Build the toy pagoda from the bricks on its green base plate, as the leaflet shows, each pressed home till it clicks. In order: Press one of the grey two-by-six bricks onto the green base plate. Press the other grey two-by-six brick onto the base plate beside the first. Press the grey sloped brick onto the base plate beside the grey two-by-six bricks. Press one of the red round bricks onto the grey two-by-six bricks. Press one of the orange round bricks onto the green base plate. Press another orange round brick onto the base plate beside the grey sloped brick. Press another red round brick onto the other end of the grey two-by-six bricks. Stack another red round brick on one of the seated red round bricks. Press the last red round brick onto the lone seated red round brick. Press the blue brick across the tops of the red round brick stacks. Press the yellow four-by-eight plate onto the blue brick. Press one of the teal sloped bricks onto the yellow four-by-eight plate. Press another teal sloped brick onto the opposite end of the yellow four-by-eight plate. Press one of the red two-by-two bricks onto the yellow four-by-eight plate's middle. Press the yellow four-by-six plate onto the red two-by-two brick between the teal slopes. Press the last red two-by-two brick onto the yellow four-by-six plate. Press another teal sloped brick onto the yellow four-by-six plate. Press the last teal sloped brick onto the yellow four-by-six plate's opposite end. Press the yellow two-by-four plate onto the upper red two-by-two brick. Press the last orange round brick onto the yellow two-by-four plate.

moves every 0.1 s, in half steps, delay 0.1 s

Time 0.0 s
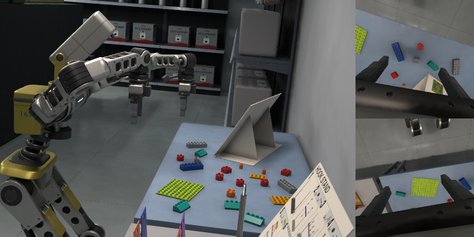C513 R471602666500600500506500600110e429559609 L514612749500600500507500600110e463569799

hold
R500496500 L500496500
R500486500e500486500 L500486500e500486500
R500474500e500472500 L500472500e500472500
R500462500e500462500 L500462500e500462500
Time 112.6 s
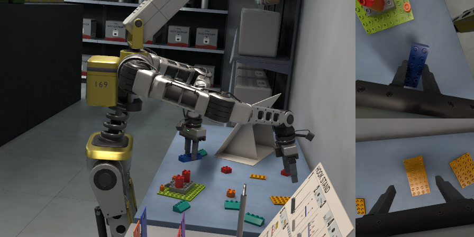C513 R612644660526597501504500400088e538577622 L523648709500600500436500577030e532580779

L483472391500456500500e514506391
L481472393498458499500e504506393
Re502494501 L481480399498464499500
L484492411500472500500
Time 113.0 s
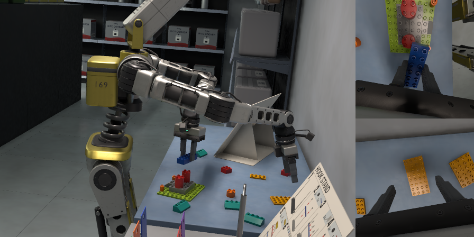C513 R612644660526597501504500400088e538577621 L518641682500600500413500549030e535582750

L490510432500484500500
L492528456498492499500
L497534480498496499500
L500528494
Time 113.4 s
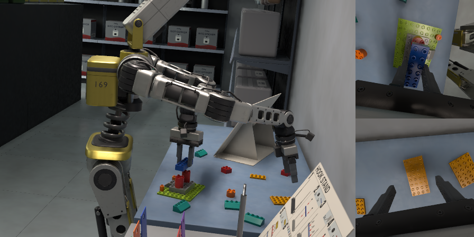C513 R612644660526597501504500400088e538576622 L516645669500600500408500538030e532584739

L500516500
hold
hold
hold
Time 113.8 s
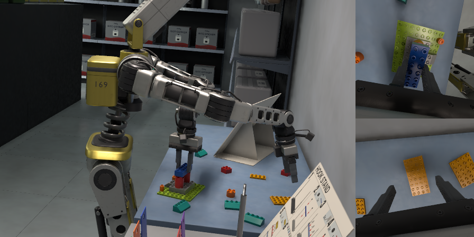C513 R612644660526597501504500400088e538576622 L516647669500600500408500538030e532585739

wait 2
L499500498501502502500
L499504498
L499508498
L500514500
L501518502
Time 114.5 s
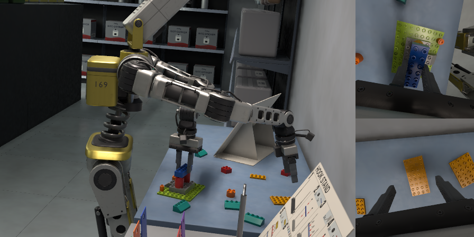C513 R612644660526597501504500400088e538576621 L516648669499600500408499539030e531586739

L499524502
L499530504
L499530504502500501500
L499532504
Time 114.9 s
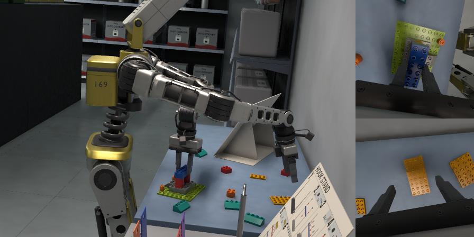C513 R612643660526597501504500400088e538576622 L516649669500600500408500539030e531586739

hold
R502502499
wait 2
L501518502
L502504499500500500512
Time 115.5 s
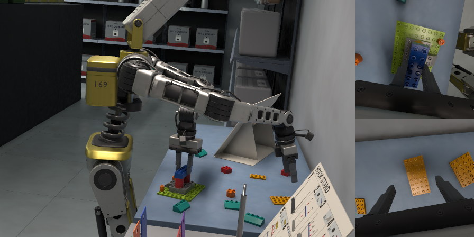C513 R612644660526597501504500400088e538576622 L516649669500600500408500539030e531586739

L502502499
hold
hold
L500498500
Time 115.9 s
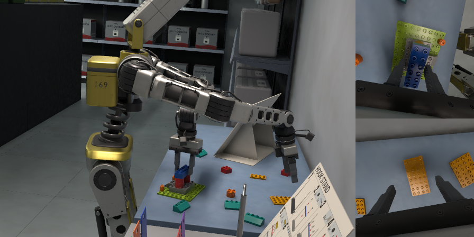C513 R612644660526597501504500400088e538576622 L516649668500600500408500539042e531586739

hold
hold
hold
R500524500 L501474502
R502546499 L501448510500498500540
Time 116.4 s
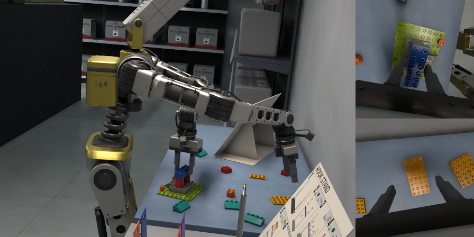C513 R612644660526597501504500400088e538577622 L516649669500600500408500539042e532585739

R500550500 L507444540496490501540
R500538500 L512456575492480502528
R500522500 L515478600490472503500
L517498609488466503500
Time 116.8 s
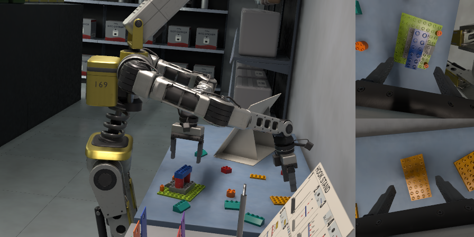C513 R612653660526597501504500400088e538581625 L518638680500600495404501529088e535581756

R500500500 L518512611486462504500e476520647
L517518609485458504500
L519520607484456502500
L520518604485456498500
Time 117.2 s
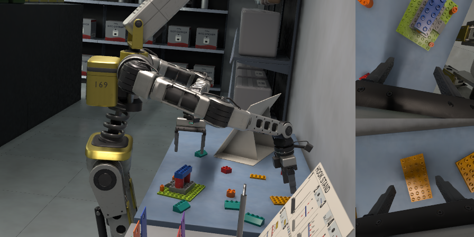C513 R612654660526597501504500400088e538581624 L522640704500599484400500499088e526585789

L520518604484454496500
L520518604484454496500
L522518606484454496500
L523518608484454494500
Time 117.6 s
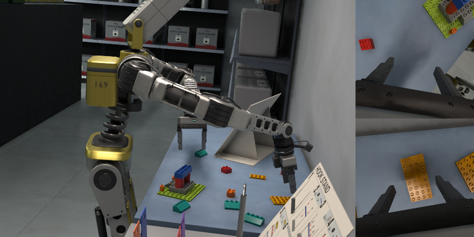C513 R612654660526597501504500400088e538581624 L526644727510596473406500465088e504583815

L524518610485454492500
L524518610487456491500
L524518612489458491500
L525518615489460491500
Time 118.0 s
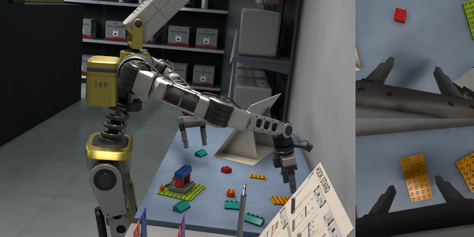C513 R612654660526597501504500400088e538581624 L532648751526591469423500436088e479575828

L523516614491464490500
L521516608494470491500
L517512585496478493500
L511508557499486496500
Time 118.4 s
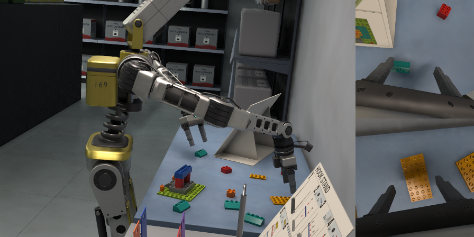C513 R612654660526597501504500400088e538581624 L536651775540587472442500419088e465567831

L505504528499494498500
L502502508
hold
hold
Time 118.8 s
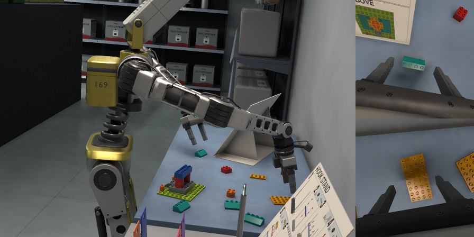C513 R612654660526597501504500400088e538581624 L537652780542586473445500416088e464566831

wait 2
L499500498
L501500498
hold
L500500500
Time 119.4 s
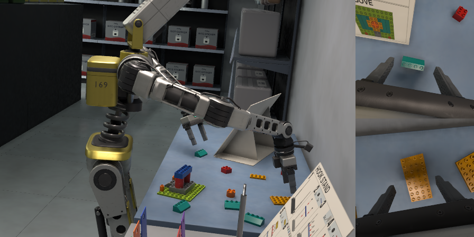C513 R612654660526597501504500400088e538581624 L537652780542586473445500416088e465566831

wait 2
R501520498500498500500
R505542495500496500500
R505550495
R506544498500498500500
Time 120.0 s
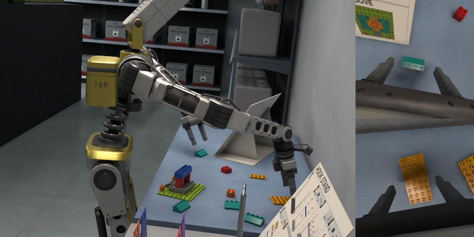C513 R613659659526597501506500400088e537585627 L537652780542586473445500416088e464566831

R504534499
R504522501
R502512499
hold
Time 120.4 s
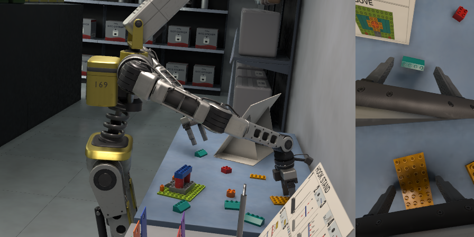C513 R613666659525597502507500400088e537588631 L537652780542587473445500416088e464566831

hold
R500498500500500500460
R500500500500500500460
R500500500500500500460
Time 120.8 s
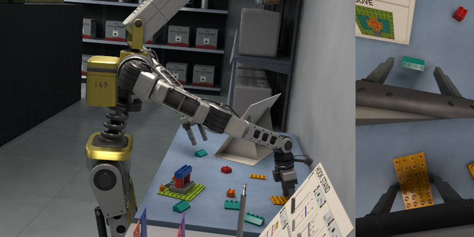C513 R613666659526597502507500400063e537588631 L537652780542586473445500416088e464566831

R500500500500500500490
R500500500500500500490
R500500500500500500490
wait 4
R494476502500496500500
R486452502500490500500
R464448506500470500500
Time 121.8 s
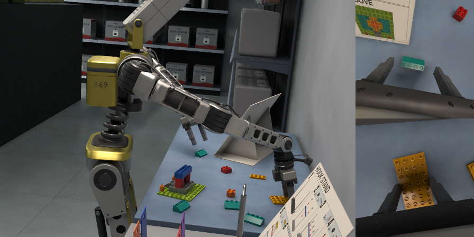C513 R613663660526597502509500400062e537585626 L537652780542587473445500416088e464566831

R442460509500446500500
R434470510500436500500
R435478511501432502500
R439484512501430502500
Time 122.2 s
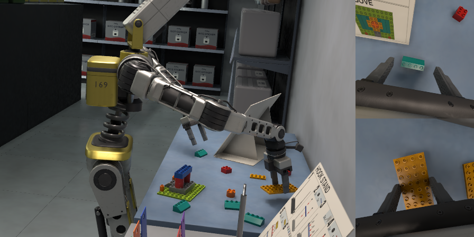C513 R603655661524596510541499409062e534582614 L537652780542586473445500416088e464566831

R441486510501430502500
R442486509500430500500
R446488508500430500500
R448488508501430502500
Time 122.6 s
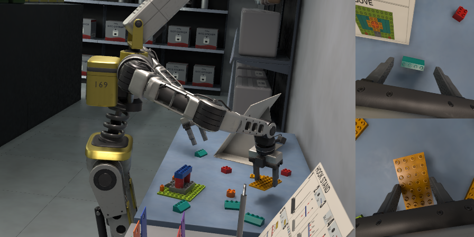C513 R588651664514597522585499447062e528579604 L537652780542586473445500416088e464566831

R448488508501430502500
R448488506500430500500e494486487
R450488505500430500500
R452490505500430500500
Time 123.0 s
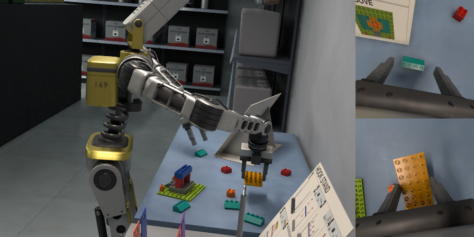C513 R576648665501597526600500498062e527577601 L537652780542586473445500416088e464566831

R452490505500428500500
R451488503500428500500
R451488503500430500500
R453490502500430500500
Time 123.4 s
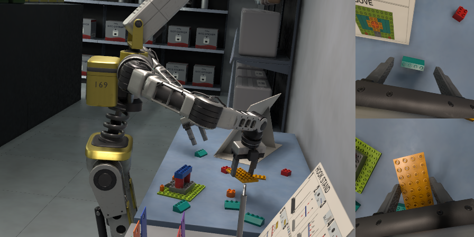C513 R566646666488597523587499550062e526576600 L537652780542586473445500416088e464566831

R453490502498430501500
R453488502498430501500
R452488500501430502500
R454490500501430502500
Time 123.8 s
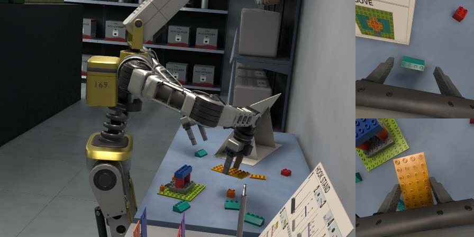C513 R555643666478597512549500587062e527575601 L537652780542586473445500416088e464566831

R454490500500430500500
R452488500500430500500e508486508
R452488500500430500500
R452488500500430500500
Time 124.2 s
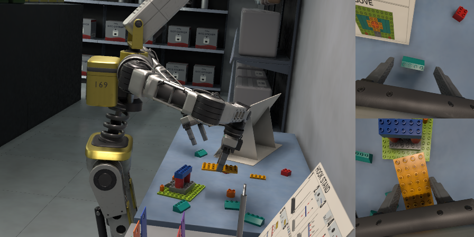C513 R545641666474597500498500600062e529573603 L537652780542586473445500416088e464566831

R451488501500430500500
R449486503500430500500
R447486504498432501500
R445486503498434501500
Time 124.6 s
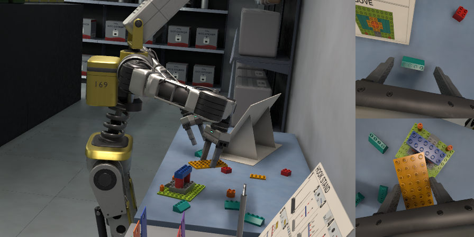C513 R534638667479597486447500585062e531572605 L537652780542587473445500416088e464566831

R443488503501436502500
R443494503501442502500
R445502504500450500500
R456516506500464500500e512506520
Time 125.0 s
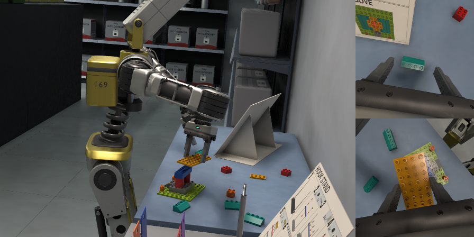C513 R521636667487597478414500551062e533572609 L537652780542587473445500416088e464566831

R468530505500480500500
R482532503500492500500
R494526500
R500514500
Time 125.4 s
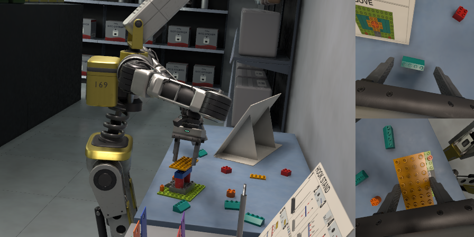C513 R516641668490597476408500539062e534575611 L537652780542587473445500416088e464566831

R500506500500500500500
hold
hold
hold
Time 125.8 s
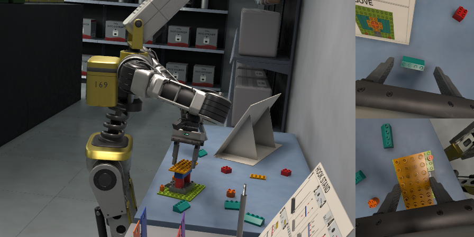C513 R515643668490597476408500539062e534576612 L537652780542586473445500416088e464566831

hold
R502500499
R504502501
R502504501
R500508500
R499514498
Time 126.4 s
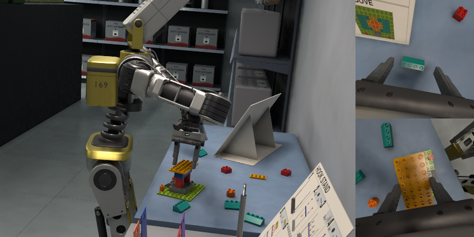C513 R516644668490597476408500539062e534576612 L537652780542586473445500416088e464566831

R499518498
R499524498
R499528498
R498532499502500501500
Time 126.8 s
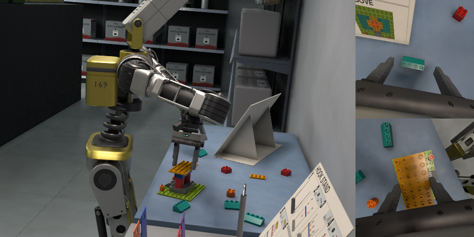C513 R516645668491597476408501539063e534577612 L537652780542586473445500416088e465566831

R497530497
hold
hold
R499514498
R500502500500500500512
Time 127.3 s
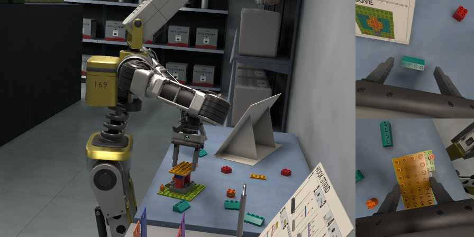C513 R516646668491597476408501538062e534577612 L537652780542586473445500416088e465567831

R500500500
hold
R500498500
hold
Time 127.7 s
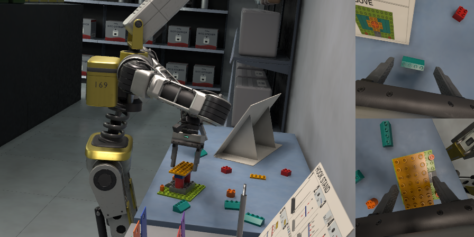C513 R516646668491597476408501538074e534577612 L537652780542586473445500416088e464566831

hold
hold
R502474499 L503520497
R505450495500504500513 L509540495
R520450480502522499500 L511548493
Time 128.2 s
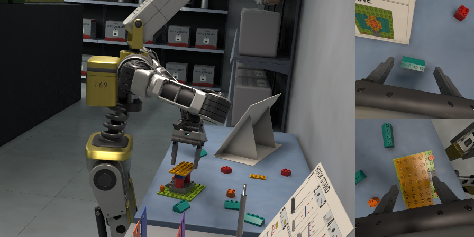C513 R516640668490597476408501539086e534574611 L538656779542587473445500416088e467569831

R532462466504542499500 L509544494
R540480458503556497500 L507532494
R544498455503562497500 L505522497500502500460
R542508457503566497500 L502512501500500500460
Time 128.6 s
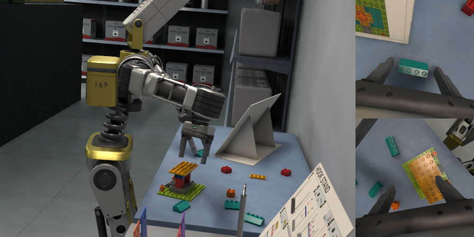C513 R525635659484597484430500571087e525570597 L540664778542586472445500417083e471573830

R540510462503566497500 L500504500500500500460
R538512465503566495500 L500500500500500500490
R537514467500568494500 L500500500500500500490
R535514468500568494500e468496473 L500500500500500500490
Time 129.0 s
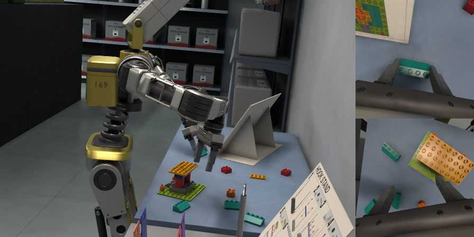C513 R532637652482598494468500595087e518570590 L540664778542586472445500417062e471574830

R535514468501568496500e471492477
R535512468501568496500e471496479
R533512470498568494500
R533512470498566494500
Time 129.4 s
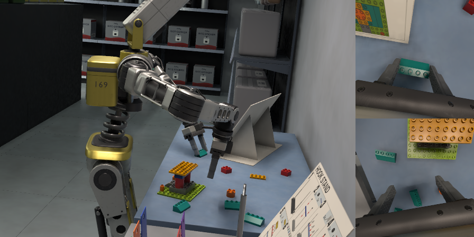C513 R541641644485599503526501596087e510569584 L540664778542587472445500417062e471574830

R535512470498566494500
R535514468497568495500
R535514468497568495500
R535512468497568495500
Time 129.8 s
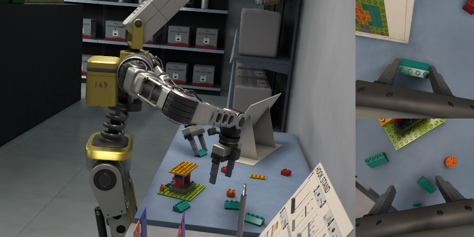C513 R548643637492599507571500571087e506570581 L540664778542586472445500417062e471574830

R534512466495568497500
R536514463495568497500
R538514463495568497500
R538514463496568499500
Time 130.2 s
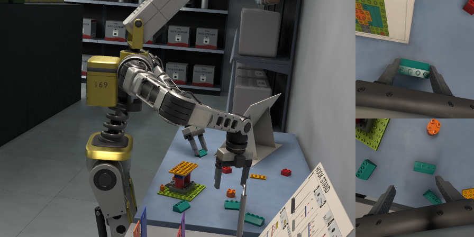C513 R556646629498600507597500526087e505571581 L540664778542586472445500417062e471574830

R538514463494568500500e510500506
R540514458494566500500e512498507
R542514456494566500500
R541518454496564501500
